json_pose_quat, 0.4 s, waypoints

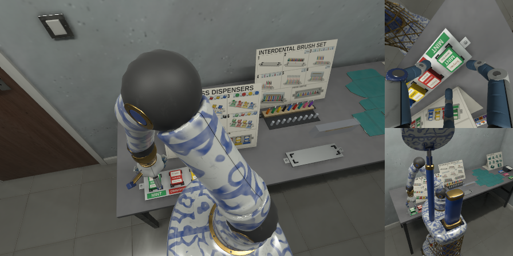R 284 237 82, 0 0 -100, 96 27 0, 79, tips 0 -48 147, 41 23 147, -41 23 147. Base. Head -10 57. Camera 9 139 798, 54 -10 -83, -17 -98 0
{"arm": {"position": [0.284, 0.237, 0.082], "rotation": [0.001, 0.603, 0.798, 0.002], "gripper": 0.079, "thumb": [0.000, -0.048, 0.147], "index": [0.041, 0.023, 0.147], "middle": [-0.041, 0.023, 0.147]}, "base": [0.000, 0.000, 0.000], "head": [-0.174, 0.988]}

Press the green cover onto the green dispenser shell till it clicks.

{"arm": {"position": [0.302, 0.215, 0.116], "rotation": [0.001, 0.388, 0.922, 0.000], "gripper": 0.089, "thumb": [0.000, -0.053, 0.147], "index": [0.045, 0.026, 0.147], "middle": [-0.046, 0.026, 0.147]}}
